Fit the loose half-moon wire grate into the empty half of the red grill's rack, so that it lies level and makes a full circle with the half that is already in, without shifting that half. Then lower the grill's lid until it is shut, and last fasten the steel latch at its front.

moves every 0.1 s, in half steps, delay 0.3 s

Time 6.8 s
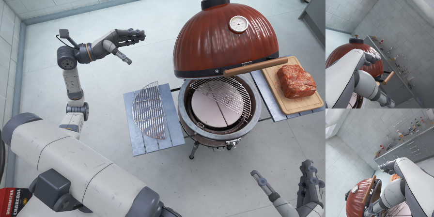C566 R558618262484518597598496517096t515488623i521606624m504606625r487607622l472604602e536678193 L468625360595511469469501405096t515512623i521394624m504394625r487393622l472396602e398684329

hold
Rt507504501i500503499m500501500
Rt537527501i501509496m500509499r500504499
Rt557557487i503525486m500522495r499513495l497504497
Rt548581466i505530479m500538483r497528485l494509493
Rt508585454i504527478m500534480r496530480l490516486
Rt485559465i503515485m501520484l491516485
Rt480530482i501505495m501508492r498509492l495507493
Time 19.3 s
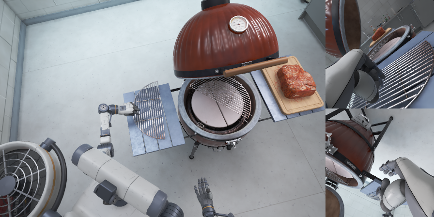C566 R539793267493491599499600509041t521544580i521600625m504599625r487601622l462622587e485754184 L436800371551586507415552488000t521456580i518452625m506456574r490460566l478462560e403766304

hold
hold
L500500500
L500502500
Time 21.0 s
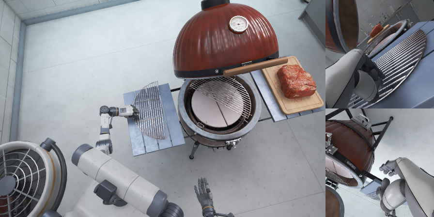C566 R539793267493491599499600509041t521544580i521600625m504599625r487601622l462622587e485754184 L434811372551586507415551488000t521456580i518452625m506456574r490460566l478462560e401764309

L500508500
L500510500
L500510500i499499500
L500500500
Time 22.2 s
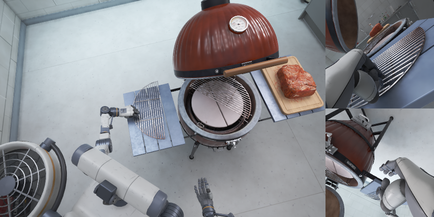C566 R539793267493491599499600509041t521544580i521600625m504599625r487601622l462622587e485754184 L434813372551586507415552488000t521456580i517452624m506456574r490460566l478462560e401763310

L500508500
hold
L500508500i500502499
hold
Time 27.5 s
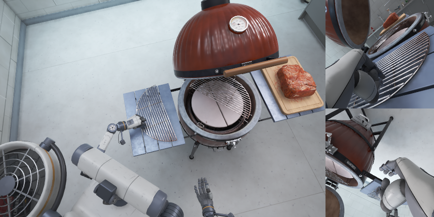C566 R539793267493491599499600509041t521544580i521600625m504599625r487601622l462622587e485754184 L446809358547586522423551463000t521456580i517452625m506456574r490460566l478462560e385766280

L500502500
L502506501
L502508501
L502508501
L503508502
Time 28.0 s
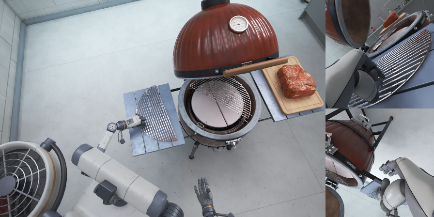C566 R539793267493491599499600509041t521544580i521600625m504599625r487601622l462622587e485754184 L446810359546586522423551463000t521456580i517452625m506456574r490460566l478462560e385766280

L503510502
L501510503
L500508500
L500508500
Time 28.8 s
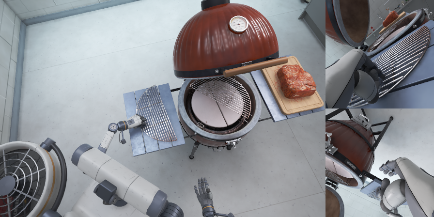C566 R539793267493491599499600509041t521544580i521600625m504599625r487601622l462622587e485754184 L447813359547586522423552463000t521456580i517452625m506456574r490460566l478462560e387767281

hold
Li499499500
hold
hold
L500506500i499498501
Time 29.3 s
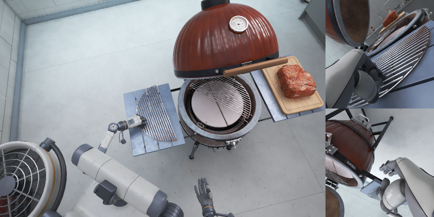C566 R539793267493491599499600509041t521544580i521600625m504599625r487601622l462622587e485754184 L447813359546586522423551463000t521456580i517453624m506456574r490460566l478462560e387767281

L500512500
L500516500
L500518500
hold
hold
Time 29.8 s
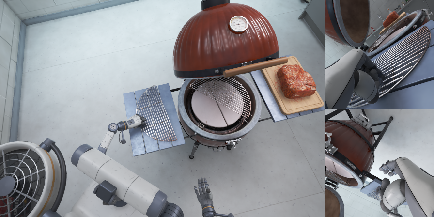C566 R539793267493491599499600509041t521544580i521600625m504599625r487601622l462622587e485754184 L447813359547585523423552463000t521456580i517452625m506456574r490460566l478462560e388767281

hold
L502516501
L505514496499498502500
L508514490
L513512484499496502500
L517512477496496503500
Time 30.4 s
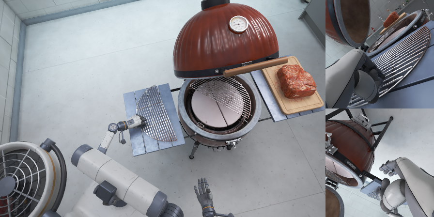C566 R539793267493491599499600509041t521544580i521600625m504599625r487601622l462622587e485754184 L447813359547585523423553463000t521456580i517452625m506456574r490460566l478462560e388767281

L519512474497494501500i500501500
L522512473499494502500
L524512470499492502500
L524510465497492501500
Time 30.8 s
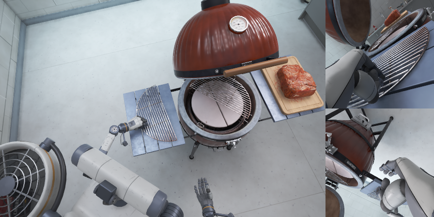C566 R539793267493491599499600509041t521544580i521600625m504599625r487601622l462622587e485754184 L449813357546585525424552460000t521456580i517452625m506456574r490460566l478462560e388767278

L527512460498492499500
L529512461498492499500
L529512461497492501500i500501500
L529512461497492501500
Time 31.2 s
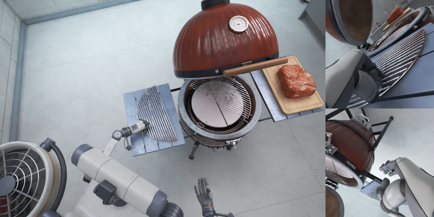C566 R539793267493491599499600509041t521544580i521600625m504599625r487601622l462622587e485754184 L452814352544585528427552456000t521456580i517452625m506456574r490460566l478462560e389767271

L528512463497494498500
L526512466497496498500
L522512469497496501500
L520512472497496501500
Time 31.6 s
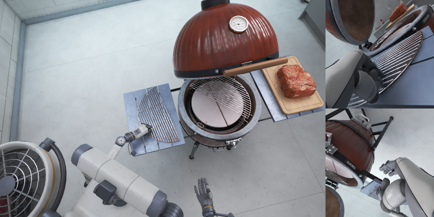C566 R539793267493491599499600509041t521544580i521600625m504599625r487601622l462622587e485754184 L457814346542585531431552450000t521456580i517451625m506456574r490460566l478462560e392767264

L513512480
hold
L505512491
hold
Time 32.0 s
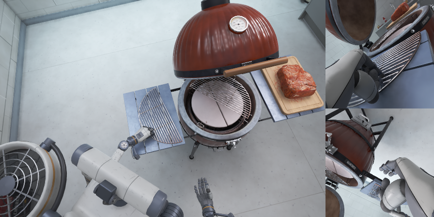C566 R539793267493491599499600509041t521544580i521600625m504599625r487601622l462622587e485754184 L460814341541585533433552448000t521456580i517449625m506456574r490460566l478462560e395767258

Li501505498
hold
hold
Le484498507
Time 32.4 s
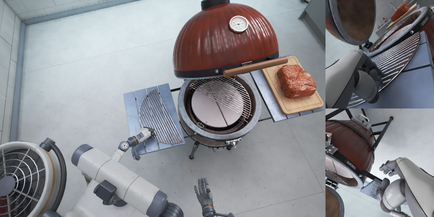C566 R539793267493491599499600509041t521544580i521600625m504599625r487601622l462622587e485754184 L461814341541585533433552448000t521456580i517449625m506456574r490460566l478462560e396767258

Li501507498e460494523
L498512495i501507498e444490535
L498512495e443486541
Li501508497e447484546
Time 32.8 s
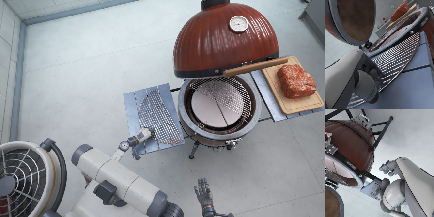C566 R539793267493491599499600509041t521544580i521600625m504599625r487601622l462622587e485754184 L461814341541585532433553448000t521456580i517449625m506456574r490460566l478462560e395766258

L498512495i501508497e454484546
L498514495e464488540
Li501508497e475490532
L498514495e484494521
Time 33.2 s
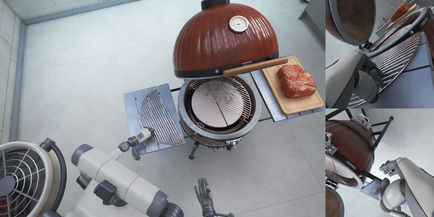C566 R539793267493491599499600509041t521544580i521600625m504599625r487601622l462622587e485754184 L461814341541585533433553448000t521456580i517451625m506456574r490460566l478462560e383764266

Li501508497e493496512
hold
hold
hold
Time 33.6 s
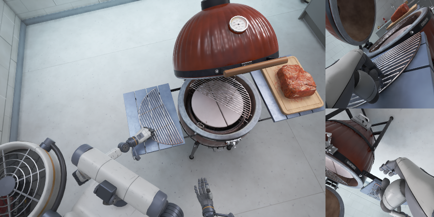C566 R539793267493491599499600509041t521544580i521600625m504599625r487601622l462622587e485754184 L461814341541585533433553448000t521456580i517452625m506456574r490460566l478462560e378762272

Li501507497
L501514489497500501500
L503514483498498499500
L505514475499498497500
L507514467502498497500i501506497
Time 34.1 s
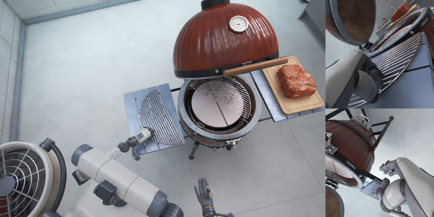C566 R539793267493491599499600509041t521544580i521600625m504599625r487601622l462622587e485754184 L461814341541585533433553448000t521456580i517453624m506456574r490460566l478462560e378761273

L510514462501498498500
L512514458498496499500i502509496
L514512455498496499500i502511496
L517512452497494501500i502513495
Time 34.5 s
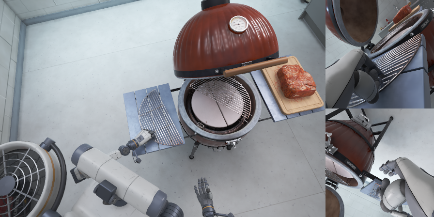C566 R539793267493491599499600509041t521544580i521600625m504599625r487601622l462622587e485754184 L462814337543583537436556448000t521456580i517450625m506456574r490460566l478462560e375760274

L520512452497494501500i502514494
L522514453497494501500i503515494
L521514454497492501500i503515494
L523514454495492502500i502511495
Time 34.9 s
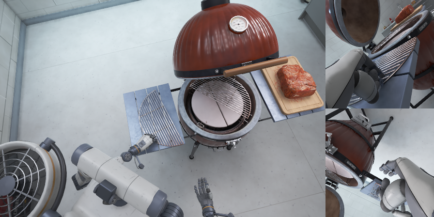C566 R539793267493491599499600509041t521544580i521600625m504599625r487601622l462622587e485754184 L465814330542582539440557445000t521456580i517450625m506456574r490460566l478462560e378761266

L525514455495494502500i503513494
L523512462497494501500i503514493
L519508474500492500500i501507497
L515510476497494501500i501504498
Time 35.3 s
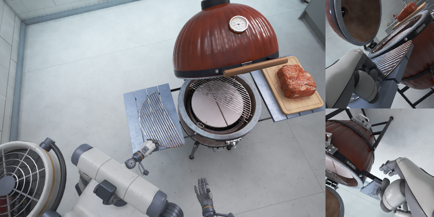C566 R539793267493491599499600509041t521544580i521600625m504599625r487601622l462622587e485754184 L469815323539582542444557440000t521456580i517453624m506456574r490460566l478462560e384761256

L512510482497496501500
Li498500500
hold
Li498496502
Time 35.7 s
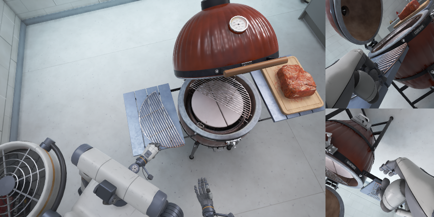C566 R539793267493491599499600509041t521544580i521600625m504599625r487601622l462622587e485754184 L473816317537582543447557437000t521456580i520461621m506456574r490460566l478462560e389761251

L500500500i499496502
L499484502i499495502
L498462503i499495502e510486465
L495458513i498492503e521484459
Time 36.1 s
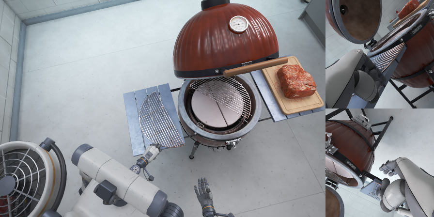C566 R539793267493491599499600509041t521544580i521600625m504599625r487601622l462622587e485754184 L473817316536583543446556437000t521456580i519460621m506456574r490460566l478462560e390761250

L492470523i499495502e509494484
L488480530499502502500i500498501e473506533
L486486529e447512562
L484488528499502502500e451508564
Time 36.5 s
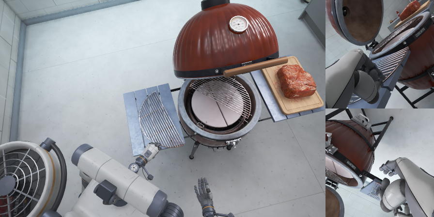C566 R539793267493491599499600509041t521544580i521600625m504599625r487601622l462622587e485754184 L473810317536583542446556437000t521456580i517453624m506456574r490460566l478462560e392759244

L477490546496502503500e450504582
L466496575495504504500e444500609
L458500593495504504500e447490621
L456502597495504504500e455478614
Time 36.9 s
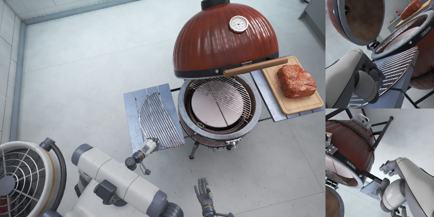C566 R539793267493491599499600509041t521544580i521600625m504599625r487601622l462622587e485754184 L469807326536584541445554437000t521456580i518453624m506456574r490460566l478462560e381761259

L456500597495504504500e462470605
L457500595494504506500e470466595
L456500597494504506500e477460590
L456500597495504504500e486458584
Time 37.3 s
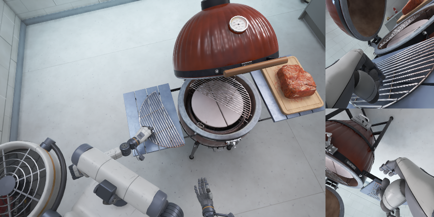C566 R539793267493491599499600509041t521544580i521600625m504599625r487601622l462622587e485754184 L460807344535586538441551437000t521456580i518453624m506456574r490460566l478462560e373758278

L456502597495504504500
L455502594495504504500
L454500596497504505500
L456502597497504505500
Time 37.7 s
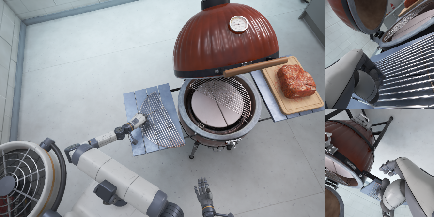C566 R539793267493491599499600509041t521544580i521600625m504599625r487601622l462622587e485754184 L451806365533588533438547437000t521456580i518453624m506456574r490460566l478462560e368750298

L459514591496504503500
L463528580498502503500
L472536558
L482532540
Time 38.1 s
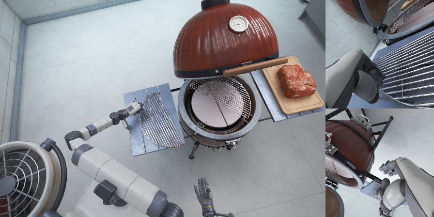C566 R539793267493491599499600509041t521544580i521600625m504599625r487601622l462622587e485754184 L441807386531590530434543438000t521456580i518453624m506456574r490460566l478462560e369742313

L490522522
hold
hold
hold
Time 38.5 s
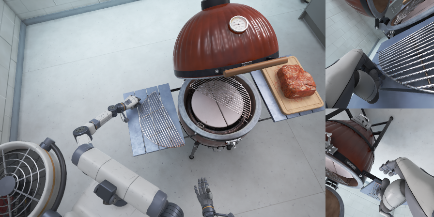C566 R539793267493491599499600509041t521544580i521600625m504599625r487601622l462622587e485754184 L436813397531591529433542439000t521456580i518453624m506456574r490460566l478462560e378744320

hold
L500502500
L502504497
L504504493
L505504487
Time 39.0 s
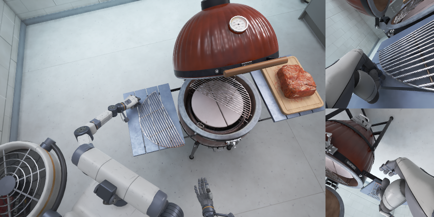C566 R539793267493491599499600509041t521544580i521600625m504599625r487601622l462622587e485754184 L436814398530591529433542438000t521456580i518453624m506456574r490460566l478462560e379745320

L505504482
L507504479i499499500
L508506477
L512506470i500499500
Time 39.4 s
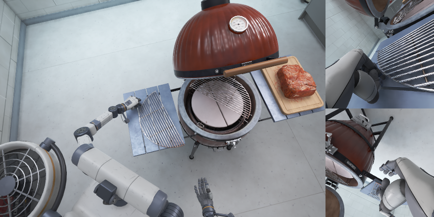C566 R539793267493491599499600509041t521544580i521600625m504599625r487601622l462622587e485754184 L436814396530591529433542438000t521456580i518453624m506456574r490460566l478462560e378745319

L517504466498502499500i499498501
L519504465
L520504463
L521504462i500499500
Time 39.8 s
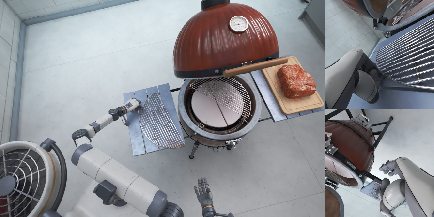C566 R539793267493491599499600509041t521544580i521600625m504599625r487601622l462622587e485754184 L437815391530591530434542438000t521456580i517452624m506456574r490460566l478462560e376746317

L521504462
L521504462
L520504463i499497501
L520504463i499499500
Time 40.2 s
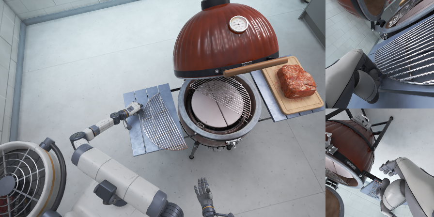C566 R539793267493491599499600509041t521544580i521600625m504599625r487601622l462622587e485754184 L441815385530591529434542438000t521456580i517452625m506456574r490460566l478462560e373746313

L520504463i500499500
L518504467
L517504469i499500500
L516504472i500503499
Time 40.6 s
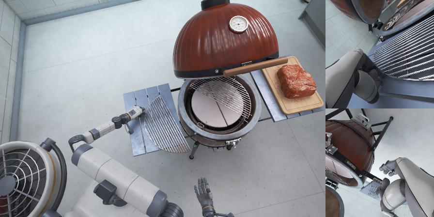C566 R539793267493491599499600509041t521544580i521600625m504599625r487601622l462622587e485754184 L444815378530591529434542438000t521456580i517449625m506456574r490460566l478462560e372748310

L514504476
L510504483
Li500504499
Li501504499
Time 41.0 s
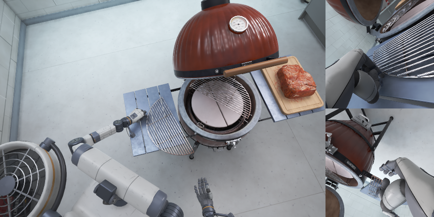C566 R539793267493491599499600509041t521544580i521600625m504599625r487601622l462622587e485754184 L447815373530591529434542438000t521456580i516448626m506456574r490460566l478462560e371749306

L504504497
L500500500500500500500i501505498
L498484499i501505498
L497464501498500499500i501505498
L520458513497500501500i500500501
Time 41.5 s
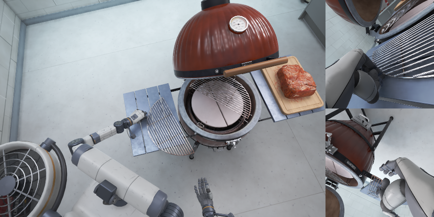C566 R539793267493491599499600509041t521544580i521600625m504599625r487601622l462622587e485754184 L447815372530591529433542438000t521456580i517450625m506456574r490460566l478462560e371750305

L550470530i499497501
L570482543498500503500
L575494546495500504500
L577496547495500504500i500498501
